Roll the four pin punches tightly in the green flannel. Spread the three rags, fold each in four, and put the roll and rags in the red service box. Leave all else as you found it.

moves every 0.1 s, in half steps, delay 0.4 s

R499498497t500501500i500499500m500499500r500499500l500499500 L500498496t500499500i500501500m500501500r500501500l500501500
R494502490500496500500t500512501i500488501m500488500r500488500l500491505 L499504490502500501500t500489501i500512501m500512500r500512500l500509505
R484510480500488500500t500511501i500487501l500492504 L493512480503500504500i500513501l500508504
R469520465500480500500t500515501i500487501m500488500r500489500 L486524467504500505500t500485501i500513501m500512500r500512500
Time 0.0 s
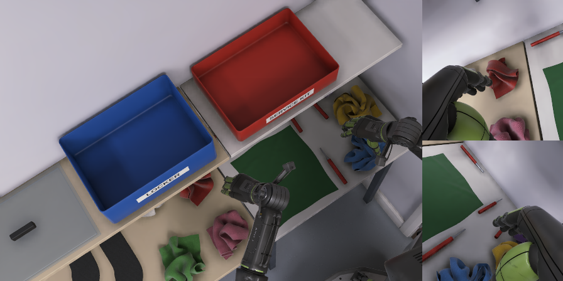C567 R574932418500600499420500559096t515488623i521606624m504606625r487607622l472604602e647930380 L487924381500600500580500440096t515512623i521394624m504394625r487393622l472396602e487893293

R454528451502472501500t500513500i500488500m500488500r500489500l501490504 L481536455507500508500t500487500i500512500m500512500r500512500l501510504
R448530446502466501500t500513500i500489500m500488500r500488500l500487502 L479542447507500508500t500487500i500511500m500512500r500512500l500513502
R446532445500466500500t500512500i500490500m500488500r500488500l500487501 L479542447507500508500t500488500i500510500m500512500r500512500l500513501
R447534447500466500500t500512500i500489500m500488500r500488500l500490500 L481542448507498508500t500488500i500511500m500512500r500512500l500510500
R447534447500466500500t500501500i500499500m500499500r500494500l500497499 L480542450506500510500t500490500i500512500m500512500r500512500l500509499
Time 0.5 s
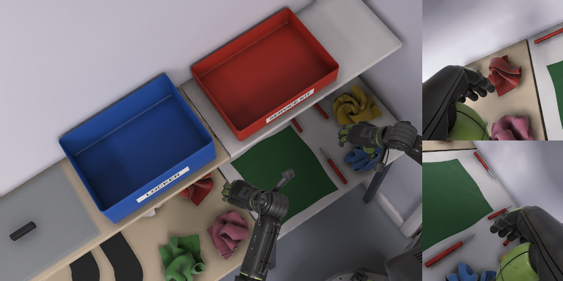C567 R570935415500600499415501552078t515500624i521592626m504594625r487595622l472595607e646931379 L486927377497600502580503440079t515500624i521408626m504406625r487405622l472405607e485895288

R448532446500466500500t501511498i500493499m500497499r500494500l500497500e470514497 L478542449506500510500t500491500i500506500m500505500r500505500l500504500e493516439
R448532446502466501500t500502500i500496500m500495500r500496500l500497500 L479544447507500508500t500498500i500505500m500505500r500505500l500504500e494514437
R448532446502466501500t500503500i500495500m500495500l500497500 L479542447507500508500t500497500m500503500r500503500l500502500
R446532445499466502500t499500501m500496500 L479542447507500508500t500497499i500505499
R453528453499472502500t501513498i500493499m500498499 L481536455507498508500t501487497i500508498m500504499
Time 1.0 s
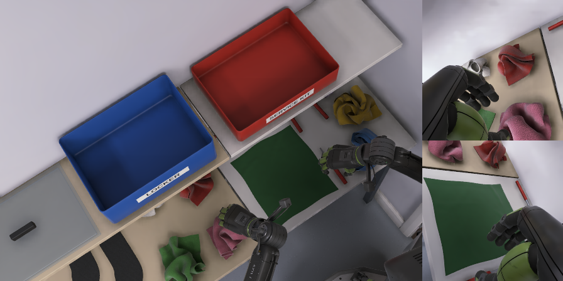C567 R554946399501600500402501519047t515517624i521578626m504579625r488577622l473578609e641933379 L479941363488599509579515441039t515480624i521427626m504426625r488426622l473424609e482904271

R467522465500478500500t502526493i500486497m500494498 L487528465505498507500t500499500i500499500m500501500
R482512479500486500500t500498500i500501500m500499500 L493516480
Lm500499500
R501500498 L501498498m500499500
hold
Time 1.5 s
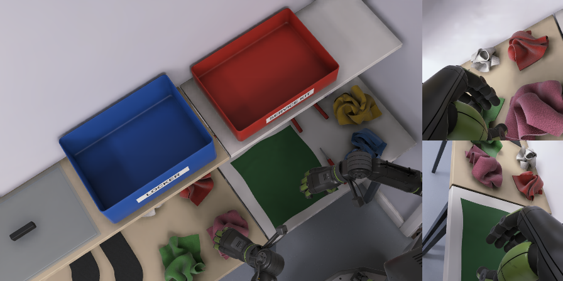C567 R540955385501600500401501489029t515527624i521569625m504573625r488574622l473575609e632936379 L473952350480597515578525442023t516471623i521435624m504431625r488429622l473427609e482908254

Lt500501500
hold
R501496498
L501496498
R503496499
L502496497
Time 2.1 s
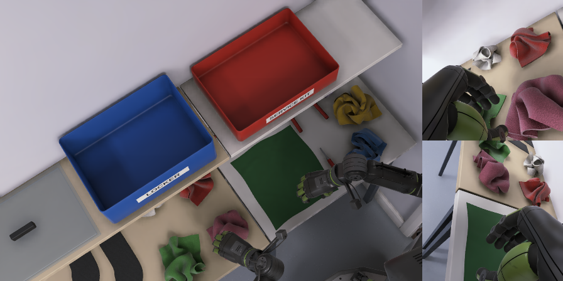C567 R539956383500600500401500485036t515521624i521572625m504572625r488574622l473575609e630937379 L472954348479597515578526443031t515476624i521430625m504430625r488429622l473427609e483909251

hold
L501498498
R501498498e496506491
Re486516472
Re476524457 L501498498
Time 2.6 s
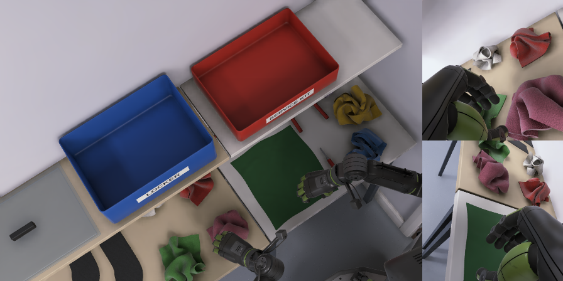C567 R539956383500600500401500485036t515521624i521572625m504572625r488574622l473575609e630937379 L472953348479597515578526443031t515476624i521430625m504430625r488429622l473427609e483909251

Re470526451
Re468524450
R502498497e474518460
Re486508481
hold
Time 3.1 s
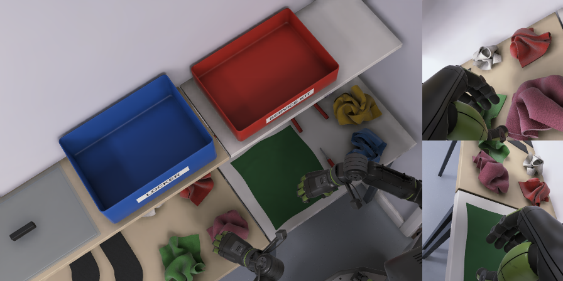C567 R539956383500600500401500485036t515521624i521572625m504572625r488574622l473575609e627940373 L472953348479597515578526443031t515476624i521430625m504430625r488429622l473427609e483909251

R502498501
hold
hold
B502500497
B509500487
B519499470
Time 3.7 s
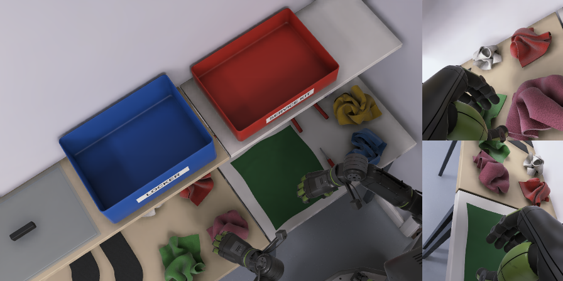C567 R539956383500600500401500485036t515521624i521572625m504572625r488574622l473575609e622943365 L472953348479597515578526443031t515476624i521430625m504430625r488429622l473427609e483909251

B530498454
B538497443
B542497436
B542497435
B539497439
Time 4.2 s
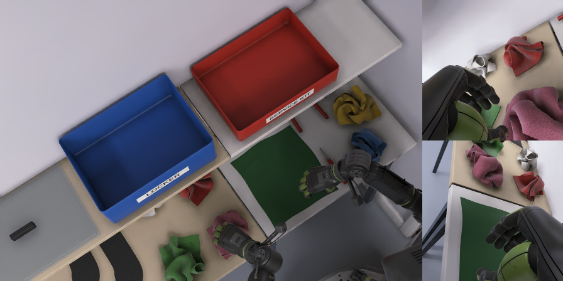C567 R540955387500600501401500490036t515521624i521572625m504572625r488574622l473575609e622943366 L473953355480596517575526439031t515476624i521430625m504430625r488429622l473427609e478909259

B533497449
B524498462
B514499479
hold
hold
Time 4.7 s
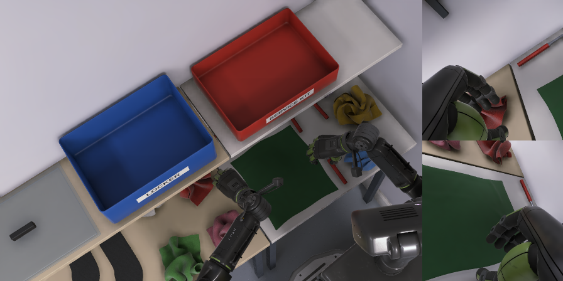C567 R548956415501600500401501515036t515521624i521572625m504572625r488574622l473575609e623943373 L475954401485597520557525422031t515476624i521430625m504430625r488429622l473427609e458909301

hold
hold
hold
hold
hold
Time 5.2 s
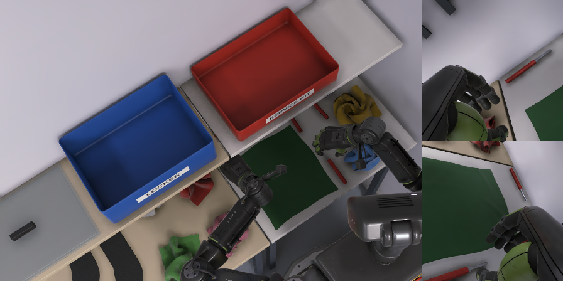C567 R552956420500600500402500520036t515521624i521572625m504572625r488574622l473575609e624943374 L478953410486597521553526419031t515476624i521430625m504430625r488429622l473427609e454909315

hold
hold
hold
R500502500 L501502498
R500514500e499516502 L500514500e500516500
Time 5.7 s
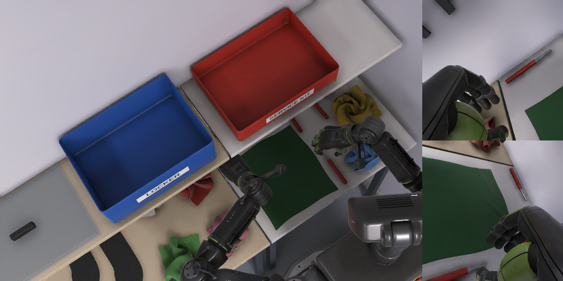C567 R552956420500600500402500520036t515521624i521572625m504572625r488574622l473575609e624943375 L477953410486597521553526419031t515476624i521430625m504430625r488429622l473427609e454909316

R501530498e499534502 L500530500e499532502
R502542497e500544500 L501542498e500544500
R501542498e500542500 L501540498e500544500
R501536498e499540502 L501536498e500540500
R501524498e497532505 L501524498e499530502
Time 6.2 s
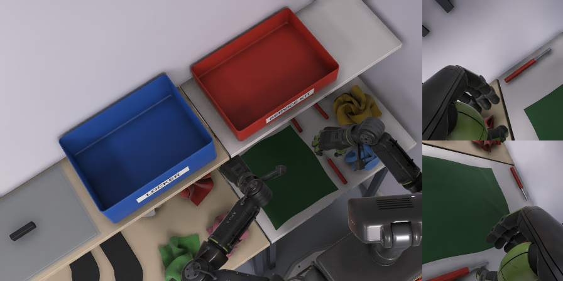C567 R552957420500600500402500520036t515521624i521572625m504572625r488574622l473575609e624945375 L477955410486597522553526419031t515476624i521430625m504430625r488429622l473427609e454910316

R500508500
hold
hold
hold
hold
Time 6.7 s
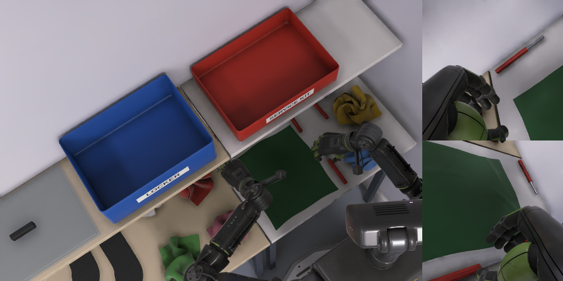C567 R552968420500600500402500520036t515521624i521572625m504572625r488574622l473575609e624956375 L477966410486597521553526419031t515476624i521430625m504430625r488429622l473427609e454921316

R505500496500494500500t500501500r500496500l500496500 L498500512t500499500i500501500r500503500l500503500
R506502494500486500500t501511498i500495499m500498500 L494502527502500501500t501490498i500506499m500502499
R508504493500476500500t500503500i500497500m500497500l500497500 L492504543503500502500t500497500i500503500m500503500l500503500
R510504490500470500500t501512498i500493499 L489506556503500502500t501488497i500506498m500503499
R513504489500468500500t499497501i500500501 L486506558503498502500t500503501i500499500m500501500
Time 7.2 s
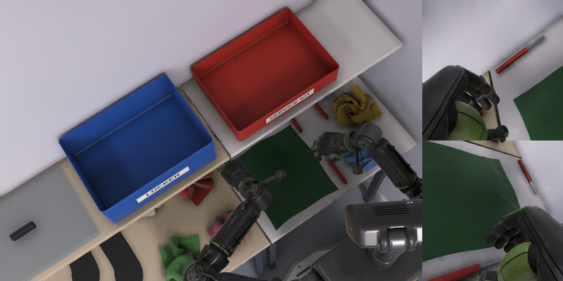C567 R552968420500600500402500520036t515521624i521572625m504572625r488574622l473575609e624956375 L477965410486597521553526419031t515476624i521430625m504430625r488429622l473427609e454921316

R513504489500468500500t500509498i500495499m500498499 L486506558503498502500t500493498i500504499m500501499e519496543
R513504489500470500500t499494501i500502500m500500501 L486504558503500502500t499506502i500497501m500499501
R511504488499468502500i500502500m500500501 L486504558505500503500i500498501m500500501
R511504488500468500500 L486506558
R511506488500468500500 L486506558503500502500
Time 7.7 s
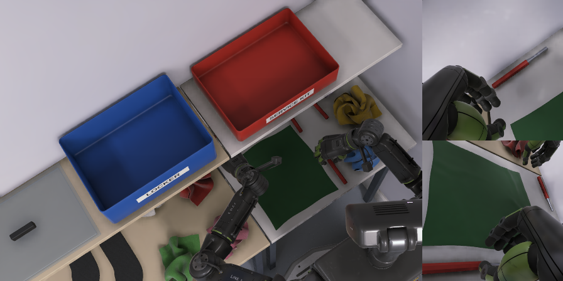C567 R554970418501600500400501495024t515529623i521567625m504569625r488570622l472572609e628954378 L474968424484596523554528420020t516469623i521435624m504433624r488432622l472431609e458922324

R512506491500468500500e501494514 L486506558505500503500
R512504491500470500500 L485506556505498503500
R508502491500476500500 L487502543
R507502492500482500500 L492500530
L497500514502500501500
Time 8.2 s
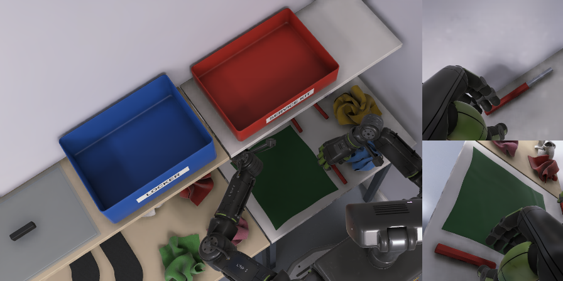C567 R557971415500600500405500468029t515525624i521569625m504569626r488570622l472572609e631951383 L470969440483595526553531421025t515473625i521433625m504433625r488432622l472431609e465921336

hold
hold
hold
hold
hold
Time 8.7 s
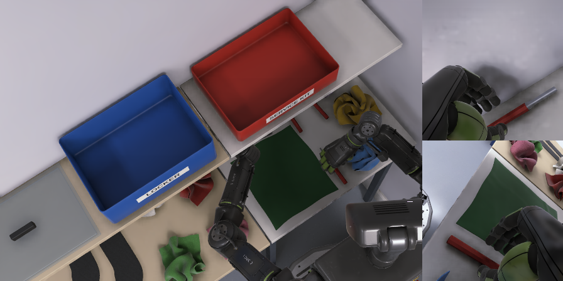C567 R559972414500600500414500450029t515525624i521569625m504569626r488570622l472572609e632950385 L467971451481594528553534422025t515473625i521433626m504433625r488432622l472431609e471920344

hold
L499498497
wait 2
R499500497 L499498497
R499504497
R499506497
R499506497
R501506498
R501508498498498499500
R499508497
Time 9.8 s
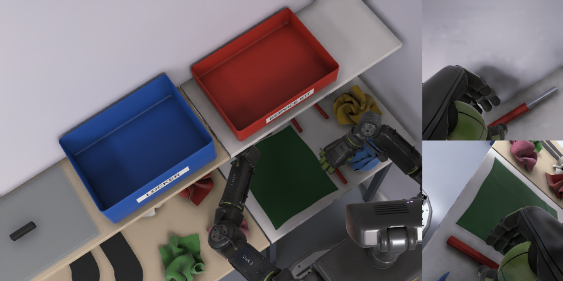C567 R559973414500600500413500450029t515525624i521569625m504569626r488570622l472572609e632950385 L467971451481594528553534422025t515473625i521433626m504433625r488432622l472431609e471920344

R499506497
R499506497
R499506497
R499506497
R501506498
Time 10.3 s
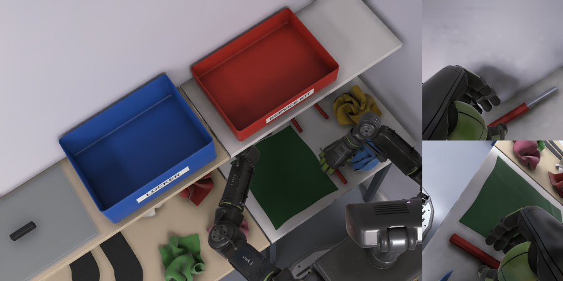C567 R559976414500600499414500449029t515525624i521569625m504569626r488570622l472572609e632950385 L467971451481594528553534422025t515473625i521433626m504433625r488432622l472431609e471920344

R501506498
R499506497
R499508497
R499508497
R501498498m500501500
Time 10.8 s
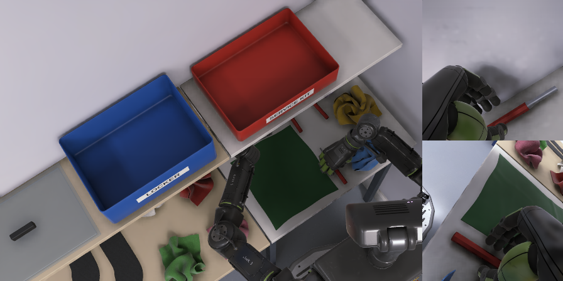C567 R559978414500600499414500449029t515525624i521569625m504569626r488570622l472572609e632950384 L467971451481594528553534422025t515473625i521433626m504433625r488432622l472431609e471920344

hold
hold
hold
hold
hold
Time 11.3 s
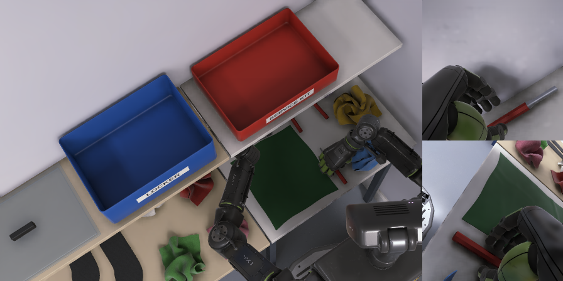C567 R559979413500600499414500449029t515524624i521569625m504568625r488570622l472572609e632950384 L467971451481594528553534422025t515473625i521433626m504433625r488432622l472431609e471920344

Rt500504500i500496500m500495500r500495500l500495500
hold
Rt500504500i500496500m500495500r500494500l500495500
Rt500504500i500496500m500495500r500494500l500495500
Ri500496500m500495500r500495500l500495500
Rt500504500i500495500m500495500r500494500l500495500
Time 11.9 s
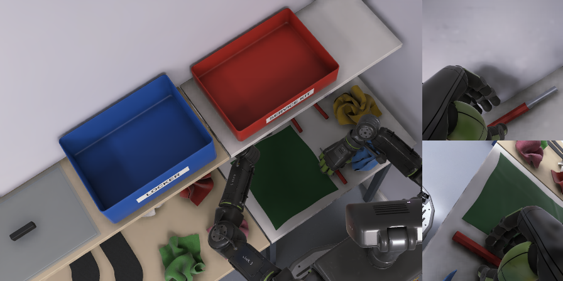C567 R559979414500600499414500449026t515526624i521568625m504567625r488567622l472569609e632950384 L467971451481594528553534422025t515473625i521433626m504433625r488432622l472431609e471920344

Rt500504500i500495500m500495500r500494500l500495500
Rt500504500i500495500m500495500r500494500l500495500
Rt500504500i500495500m500495500r500494500l500495500
Rt500499500i500495500m500500499r500499499l500495500
Rt500503499i500499499m500499499r500498499
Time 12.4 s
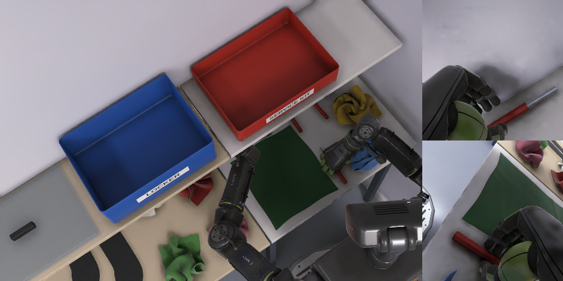C567 R559979414500600499414500449015t515531624i521562625m504560625r488560622l472562609e632950384 L467971451481594528553534422025t515473625i521433626m504433625r488432622l472431609e471920344

Rt501510497i500496498m500498499r500498499
Rt501518494i499494497m500495498
Rt502519494i499492497m500495498
Rt501517494i499491497r501498499
hold
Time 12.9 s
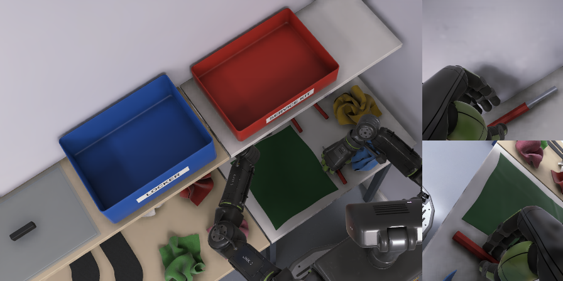C567 R559979414500600499414500449010t515532625i521557625m504557625r487554621l472554609e632950384 L467971451481594528553534422025t515473625i521433626m504433625r488432622l472431609e471920344

Rm501495498
hold
hold
hold
hold
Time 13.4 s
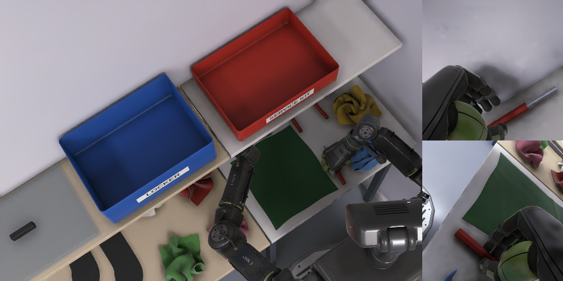C567 R559979414500600499414500449007t516535624i520558625m504556625r488553621l472554609e633950384 L467971451481594528553534422025t515473625i521433626m504433625r488432622l472431609e471920344

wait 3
L498498499498500499500
Rt500515495r500499500 L497500501497500498500
L498502503496500495500
L497502505494500494500
L495502504493500496500
L495504504493500496500
L496504503494500494500
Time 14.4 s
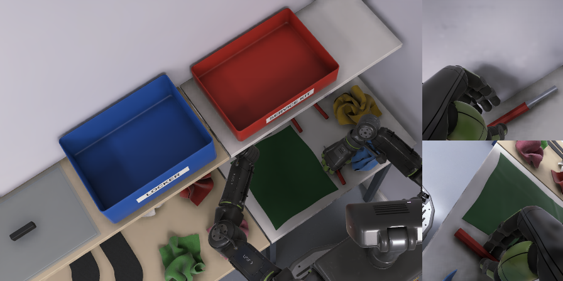C567 R559979414500600499414500449007t516535624i520558625m505556625r488553621l472554609e633950384 L467971451481594527553533422025t515473625i521433626m504433625r488432622l472431609e472920344

L496504503496500495500
L499504502497500498500
L500504500497500498500
L498506499
L498506499
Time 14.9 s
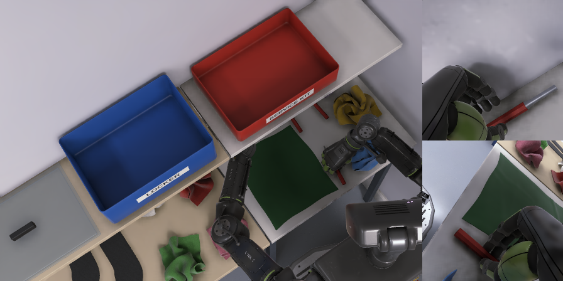C567 R559979414500600499414500449007t516534624i520558625m505556625r488553621l472554609e633950384 L466973453485597521555526420025t515473625i521433626m504433625r488432622l472431609e474918348

L499506497
Rt499515495m500494497r500498499 L501506498500500500500
L501506498
L499506497498500499500
L499498497500500500500
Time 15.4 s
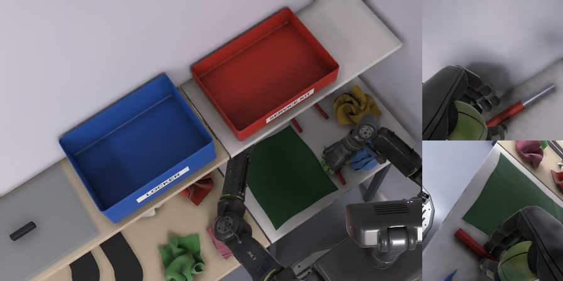C567 R559979414500600499414500449007t516534624i520558625m505556625r488553621l472554609e633950384 L465975453488598518555522420025t515473625i521433626m504433625r488432622l472431609e476918349

hold
hold
hold
hold
hold
